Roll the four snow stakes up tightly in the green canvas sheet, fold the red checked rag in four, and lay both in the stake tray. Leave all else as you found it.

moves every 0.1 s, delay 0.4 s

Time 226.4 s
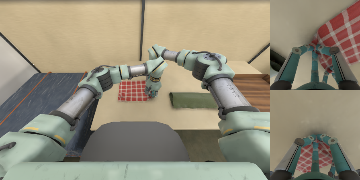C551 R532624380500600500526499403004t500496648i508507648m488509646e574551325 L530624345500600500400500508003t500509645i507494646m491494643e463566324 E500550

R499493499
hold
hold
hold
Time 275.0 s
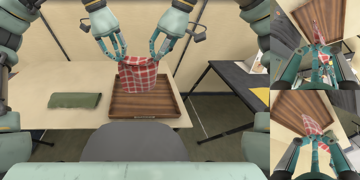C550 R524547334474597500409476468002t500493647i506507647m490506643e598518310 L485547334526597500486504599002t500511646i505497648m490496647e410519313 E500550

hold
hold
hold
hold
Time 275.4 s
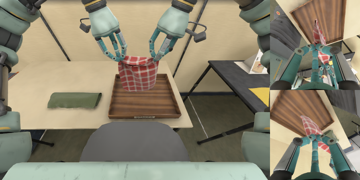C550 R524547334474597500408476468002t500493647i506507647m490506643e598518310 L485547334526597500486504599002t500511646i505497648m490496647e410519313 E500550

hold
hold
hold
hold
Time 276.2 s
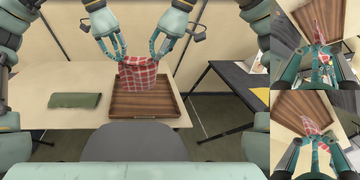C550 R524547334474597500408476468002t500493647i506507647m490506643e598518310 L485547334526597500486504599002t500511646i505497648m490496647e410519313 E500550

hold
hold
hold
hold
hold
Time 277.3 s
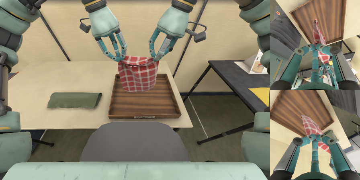C550 R524547334474597500408476468002t500493647i506507647m490506643e598518310 L485547334526597500486504599002t500511646i505497648m490496647e410519313 E500550

R500527474 L499527474e492526504
R500529476500499500500 L499529475
R500530479 L499529479
R500530486 L500530484
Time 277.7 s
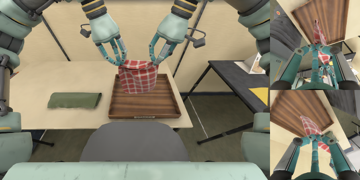C550 R524551331474597500409476468002t500493647i506507647m490506643e599520310 L485551330526597500486504599002t500511646i505497648m490496647e409521313 E500550

R500532491 L500532490
R500533496 L500534495
R500535500 L500535500
R500535507501500500500 L500535507501499500500
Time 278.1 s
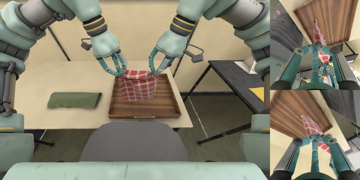C550 R524559324474597500409476467002t500493647i506507647m490506643e602526311 L485559324526597500485504599002t500511646i505497648m490496647e406528314 E500550

R500535514 L500535514
R500536523503500500500 L500536523503500500500
R500538530503500500500 L500538530503500500500
R500537536504500500500 L500537536504500500500
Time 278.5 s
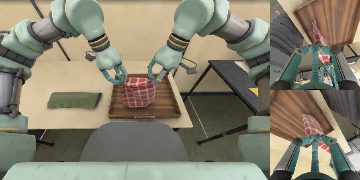C550 R524569323474597500409476467002t500493647i506507647m490506643e604533312 L485569322526597500485504599002t500511646i505497648m490496647e405535315 E500550

R500536539504500500500 L499536540504500500500
R500534543504500500500 L499534543504500500500
R500533546504500500500 L499533546505500500500
R500531548505500500500 L500531548505500500500
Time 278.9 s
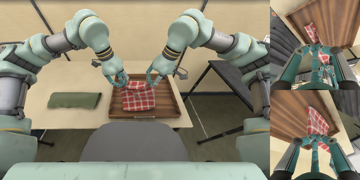C550 R524580330474597502409477466002t500493647i506507647m490506643e604540312 L485580329526597502485502599002t500511646i505497648m490496647e404542316 E500550

R500530548505500500500 L499530548505500500500
R500528550505500500500 L499528550505500500500
R500526552505500500500 L499525552505500500500
R500522554506500500500 L500522554506500500500
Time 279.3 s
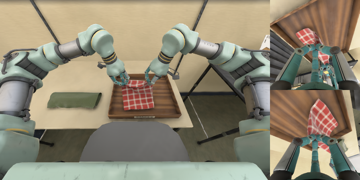C550 R524592345474596505409478465002t500493647i506507647m490506643e602547314 L485592344526596506485498599002t500511646i505497648m490496647e406549317 E500550

R501518556506500500500 L499518556506500501500
R501514555506500500500 L500514556506500500500
R501511555506500500500 L500511555506500500500
R500506554506500500500 L500507554506500500500
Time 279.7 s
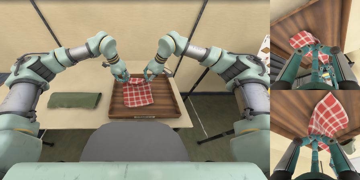C551 R524599358474596509409479464002t500493647i506507647m490506643e599551316 L485599358526596509485494599002t500511646i505497648m490496647e408552318 E500550

R500502554506500500500 L499502553506499500500
R500497551506501500500 L499497551506499500500
R500494548505501500500 L499494547505499500500
R500493539504501500500 L500493539504500500500
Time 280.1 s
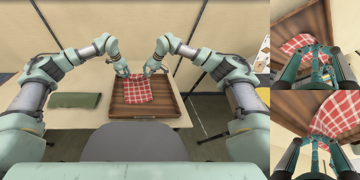C551 R524604377474595515409481462002t500493647i506507647m490506643e590553320 L485604377526595515485488598002t500511646i505497648m490496647e417554321 E500550

R500494529503500500500 L500494529503500500500
R500496518 L500495518
R500497508502500500500
L500498503502500500500
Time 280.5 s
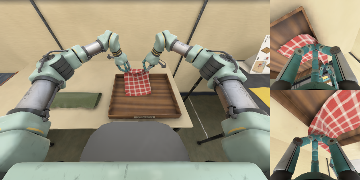C551 R524604391474595519409483462002t500493647i506507647m490506643e583553322 L485604390526595519485484598002t500511646i505497648m490496647e424553323 E500550

hold
hold
hold
hold
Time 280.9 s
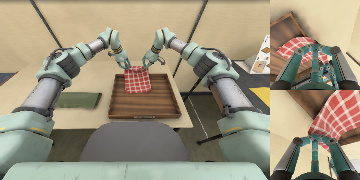C551 R524603397474594521409483462002t500493647i506507647m490506643e576552324 L485603396526594521485482597002t500511646i505497648m490496647e431552325 E500550

hold
L499498497
hold
R500499498
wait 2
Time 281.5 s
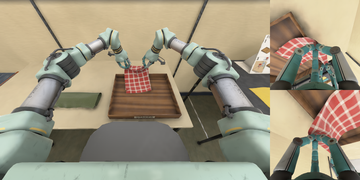C551 R524603397474594521409483462002t500494647i506507647m490506643e576552324 L485603397526594522485481597002t500511646i505497648m490496647e430552325 E500550

R501500492499499500500 L500499491499499500500
R501500485498498500500 L501500483498498500500
R501502473497496499500 L501502468496496500500
R502504463495494499500 L503504454495494500500
R503507455495493499500 L503507445495493500500
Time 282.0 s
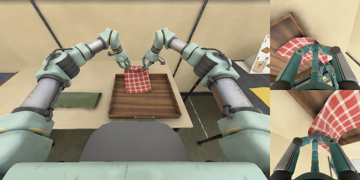C551 R524603397474594521409483462002t500494647i506507647m490506643e576552324 L485603396526594522485481597002t500511646i505497648m490496647e430552325 E500550

R503510450495494500500 L504510441495494500500
R504514448498495500500 L504515442497496500500e473518490
R504518449 L504519444499498500500
R505520450502498500500 L504521448502499500500
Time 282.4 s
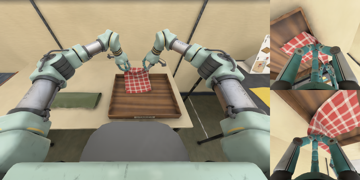C551 R524605388474595517411483458002t500494647i505506647m490506643e583552322 L486604386525595520480485597002t500511646i505497648m490496647e422553323 E500550

R504521452502499501500 L504521451
R504519457503500501500 L504519456503500500500
R503518462 L504517461502500500500
R503518470502500500500 L503518470502500500500
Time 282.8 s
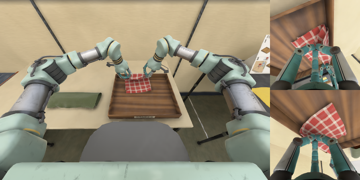C551 R525609376473595514413482455002t500494647i505506647m490506643e591555319 L487608371524595519476487596002t500511646i505497648m490496647e416557321 E500550

R502519478 L502520478
R501521486 L501521487
R501520493i483487488 L501520493i481511487
R500516497t500508494i490491491m506497497 L500516497t500493496i489507492m512505493
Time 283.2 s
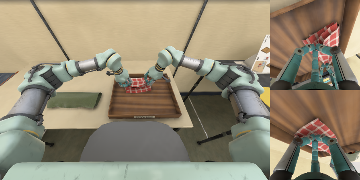C550 R526615363473595517413483454002t500494647i505506647m489506643e600560315 L488614359524595522476484596002t500511646i505497648m490496647e410562318 E500550

R500510499t500495498i503498497m498501501 L500510499t500503499i503499497m500499498
R500505499t500486499i512504499m492505503 L500505499t500510501i513493499m492494500
Rt500485500i514505500m491506503 Lt500511501i514492499m490493500
Rt500489501 Lm491494501
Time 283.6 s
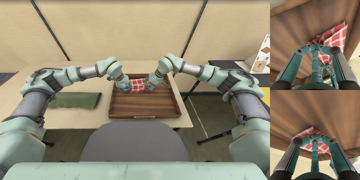C551 R527622359473595517413483454002t500493647i506506647m489506643e603565312 L488621355524595522476484596003t500511646i505497648m490495647e409567317 E500550

Ri505503501m497502501 Lt500503500i505497501m496498501
Rt500499501
hold
hold
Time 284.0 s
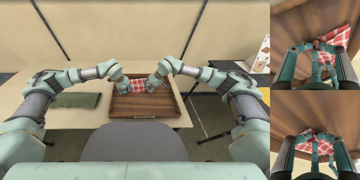C550 R527623359473595517413483454024t500480646i517509646m483510646e603566312 L488623355524595522476484596023t500521647i516491646m483490646e409568316 E500550

hold
hold
hold
hold
R499498500 L500499500
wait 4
R500498499 L499498499
R501497498 L499497498
